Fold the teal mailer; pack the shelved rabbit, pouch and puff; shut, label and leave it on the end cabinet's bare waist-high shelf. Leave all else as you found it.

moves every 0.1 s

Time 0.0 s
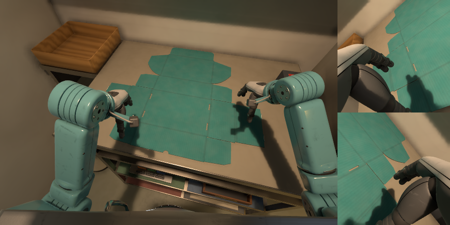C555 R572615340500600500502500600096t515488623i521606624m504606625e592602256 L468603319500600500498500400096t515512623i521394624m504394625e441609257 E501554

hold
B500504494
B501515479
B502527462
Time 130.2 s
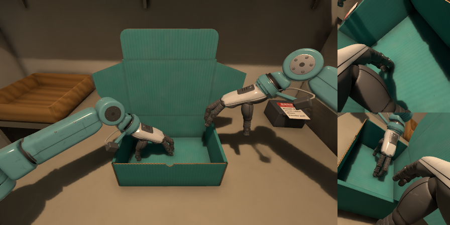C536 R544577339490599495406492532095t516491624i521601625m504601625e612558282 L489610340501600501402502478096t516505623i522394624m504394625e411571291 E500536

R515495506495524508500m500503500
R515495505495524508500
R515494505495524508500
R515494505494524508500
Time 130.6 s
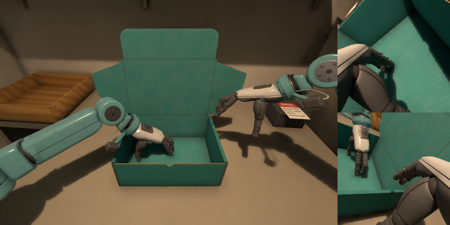C536 R550574340476597494425485564096t515488623i521604625m504606625e619558274 L489610340502600501402502478096t516505623i522394624m504394625e411571291 E500536

R515495505494524508500 Lm499503502
R515495504494524508500
R515495504494524507500
R515494504494524507500
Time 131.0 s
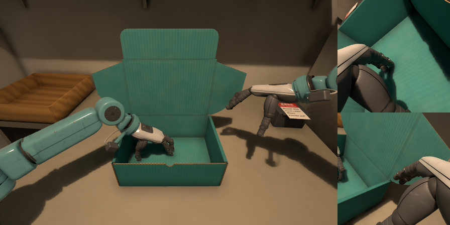C536 R557570341462592498458485589096t515488623i521604625m504606625e625556267 L489610340502600501402502478096t516505623i522394624m504394625e411571291 E500536

R515494504495524508500
R515494504495524508500e510492485 Lm499503501
R514494504494524508500e508491488
R514494504494524508500
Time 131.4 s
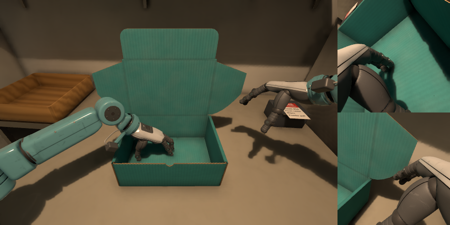C536 R563567343452587506493489599096t515488623i521604625m504606625e629553261 L489610340501600501402502478096t516505623i522394624m504394625e411571291 E500536

R514495504494524508500 Lm499502501
R514495504495524508500
R513495506497524508500
R513495508500524508500
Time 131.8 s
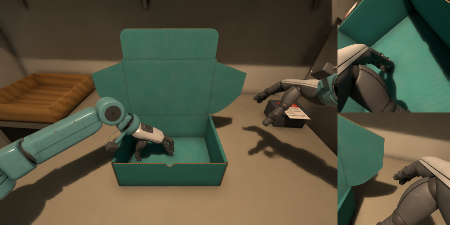C536 R569564344446582519529497596096t515488623i521604625m504606625e630552258 L489610340501600501402501478096t516505623i522394624m504394625e411571291 E500536

R512497510505523508500 Lm498502502
R511498512508522508500
R510500514509522508500
R510500515510523509500
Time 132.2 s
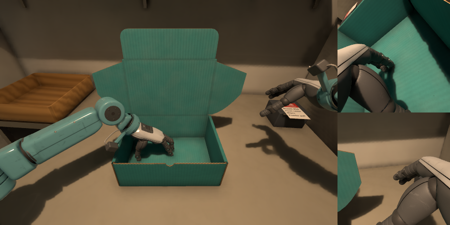C536 R575562349447572545559493580096t515488623i521604625m504606625e631553256 L489610340501600501402502478096t516505623i522394624m504394625e411571291 E500536

R510499514510523509500
R510499514510523508500
R509499515510523508500
R509500515510522508500e488512518 Lm499501502
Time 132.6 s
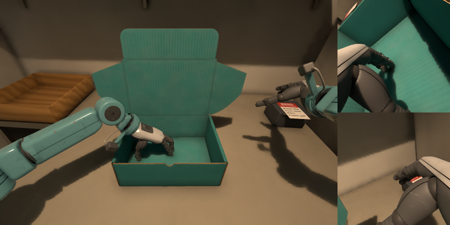C536 R579560355457559568581492558096t515488623i521604625m504606625e628558260 L489610340501600501402502478096t516505623i522394624m504394625e411571291 E500536

R509500515510522508500e485513520
R509499516510522508500e481515523
R506500519509521508500e478514526
R502500522507518506500
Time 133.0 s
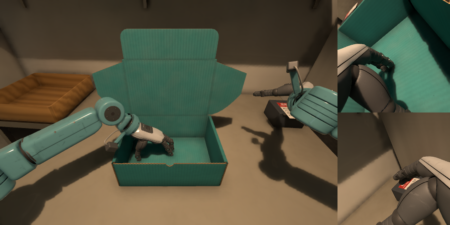C536 R584559362478542588597497525096t515488623i521604625m504606625e621564270 L489610340502600501402502478096t516505623i522394624m504394626e411571291 E500536

R497500523505512504500 Lm499501501
R493502521
R495502514500502500500
hold
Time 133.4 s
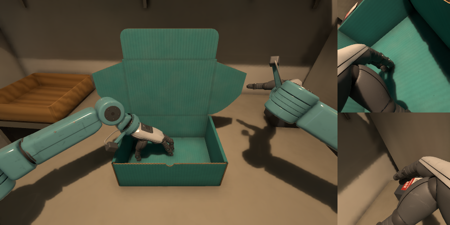C536 R583558369487537592599500514096t515488623i521604625m504606625e613566277 L489610340502600501402502478096t516505623i522394624m504394625e411571291 E500536

R500501503500500500500
hold
hold
hold
hold
Lm499500501
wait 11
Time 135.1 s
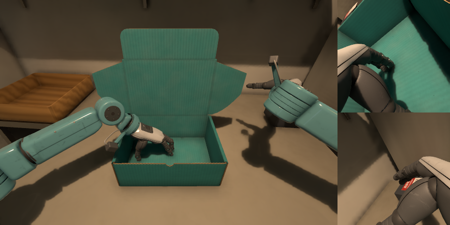C536 R583558370487537592599500514096t515488623i521604625m504606625e613566277 L489610340501600501402502478096t516505623i522394624m504394625e411571291 E500536

R496502502
R492502501
R489501499
R488501496
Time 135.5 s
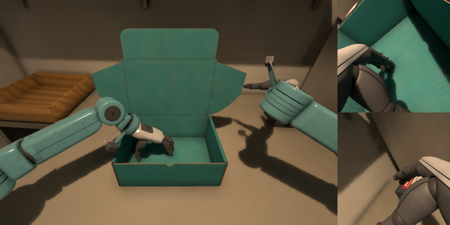C536 R579558369487537592599500514096t515488623i521604625m504606625e612567278 L489610340501600501402502478096t516505623i522394624m504394625e411571291 E500536

R490502493
R493502491
R494502488
R493502487e503499498
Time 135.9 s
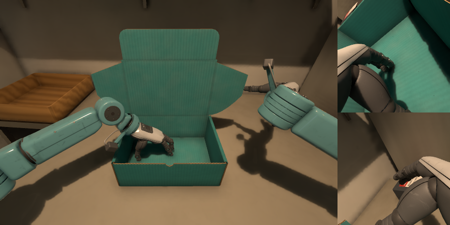C536 R577558364487537592599500514096t516492624i521604625m504606625e612568278 L489610340501600501402502478096t516505623i522394624m504394625e411571291 E500536

R490501486500499500500t499495499e503498498
R487501486500497500500t498493498
R483502487499494500500t498490497 Lm498499501
R480502489499490500500t499486495
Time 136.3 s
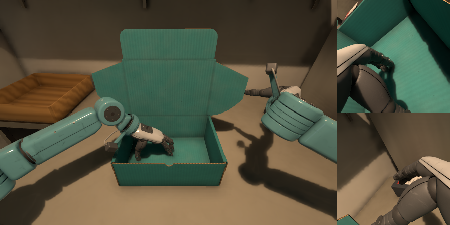C536 R572558357482537591598501519093t516497625i521604625m504606625e613568277 L489610340501600501402502478096t516505623i522394624m504394625e411571291 E500536

R478503493499485499500t498483494
R480502497500483499500t499486495
R485501498500486500500
R489501499500489500500
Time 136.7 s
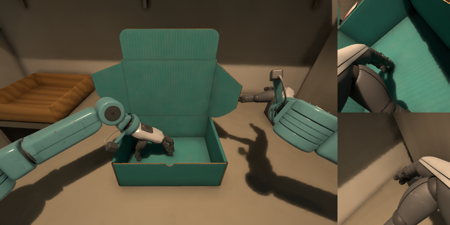C536 R565558354465537586593500537096t514484621i521604625m504606625e617568273 L489610340501600501402502478096t516505623i522394624m504394625e411571291 E500536

R494501501t502499500
Rt502501500
Rt502502501
R499501502t503502501
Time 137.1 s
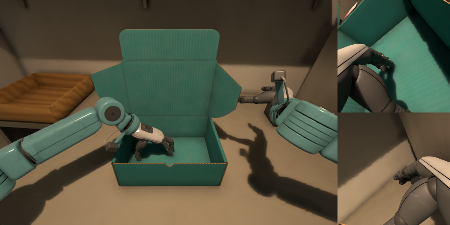C536 R564558354461537584591500542096t515486622i521604625m504606625e618568271 L489610340501600501402502478096t516505623i522394624m504394625e411571291 E500536

Rt502502501 Lm499499501
Rt503502501
Rt501505502i500499500m500499500
R494502504499494500500t499510502i500495501m500495500
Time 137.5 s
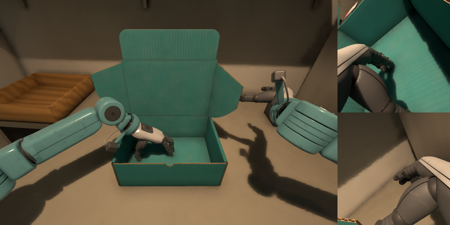C536 R563558354460537584590500543096t517492624i521602626m504606625e618568271 L489610340501600501402502478096t516505623i522394624m504394625e411571291 E500536

R487502506499487500500t498507501e507494494
R483502507499484500500m500495500e508493493
R482501508500483500500t499501499m500495500
R482501508500482500500t500500499i500504498m500495500
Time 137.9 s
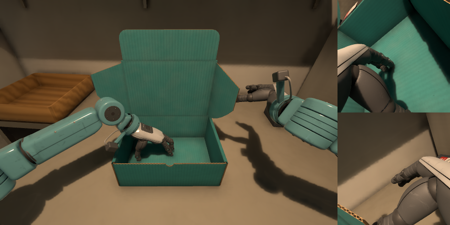C536 R556558356442537572578500563081t515501625i521595627m504599625e621566269 L489610340501600501402502478096t516505623i522394624m504394625e411571291 E500536

R481502508500482500500t500501499i500508498m500495500
R481502508500482500500t501502500i500509498m500495500
R481501509500482500500t501503500m500495500
R480501510500482500500t501503500m500495500
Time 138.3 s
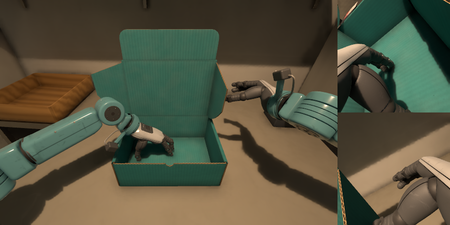C536 R547558358425537554558500581077t515505625i521602626m504593625e622564268 L489610340501600501402502478096t516505623i522394624m504394625e411571291 E500536

R479502511500481500500t500503500m500495500
R478502512499480500500t500503500m500495500
R478502513499480500500t500503500m500495500
R479502512500481500500m500495500e493487514
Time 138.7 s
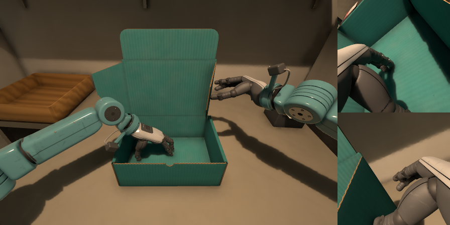C536 R538558361412537529532500595070t515509625i521602626m504587625e620562271 L489610340501600501402502478096t516505623i522394624m504394625e411571291 E500536

R480502511500481500500t500503500m500495500
R482501511500482500500t500503500m500495500
R481501511500482500500m500495500
R485501508500487500500t501503500m500495500
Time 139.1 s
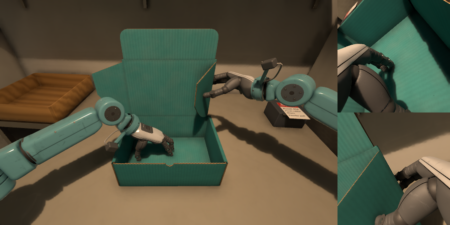C536 R531558363408537508509500600065t514511624i521602626m504581625e616558278 L489610340501600501402502478096t516505623i522394624m504394625e411571291 E500536

R490501505500494500500t501498500m500495500 Lm499498501
R494502504m500495500
R494502504m500495500
R494502505m500495500
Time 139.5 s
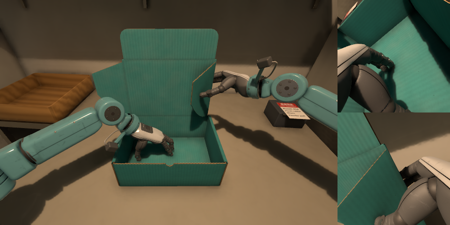C536 R528558364407537503503500600064t514509624i521602625m504574625e613558281 L489610340501600501402502478096t516504623i522394624m504394625e411571291 E500536

R494502505m500495500
R495503504t501499500m500495500
R495503504m500495500
R495502505t501500500m500495500
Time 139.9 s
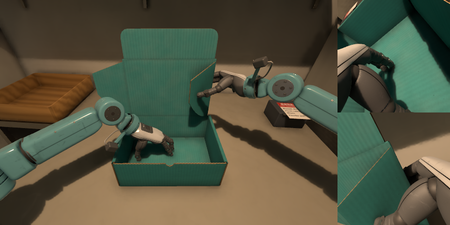C536 R526558365407537503503500600062t514508624i521602625m504568625e612558282 L489610340501600501402502478096t516504623i522394624m504394625e411571291 E500536

R495502505t501500500m500495500
R496502504m500495500
Rm500495500
Rm500495500
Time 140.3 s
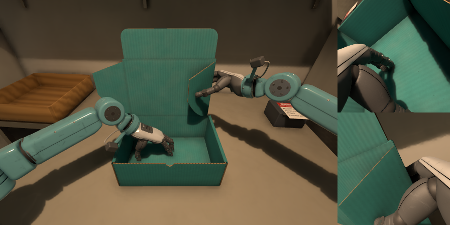C536 R525558365407537503503500600060t514507624i521602625m504562625e611558283 L489610340501600501402502478096t516504623i522394624m504393625e411571291 E500536

Rm500495500
Rm500495500
Rt501502500m500499499
Rt502511500i500496501m500498498
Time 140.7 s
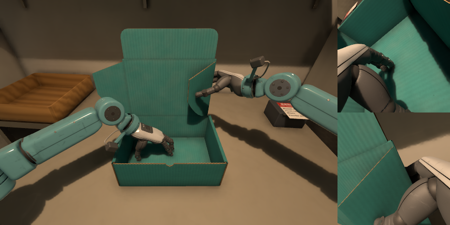C536 R525558365407537503503500600058t514507624i521602626m504559625e611558283 L489610340501600501402502478096t516504623i522394624m504393625e411571291 E500536

Rt502519499i500491502m500496497
Rt502521498i500489502m500494497
Rt501515498m500493497
Rt500511498i500495499m500488496
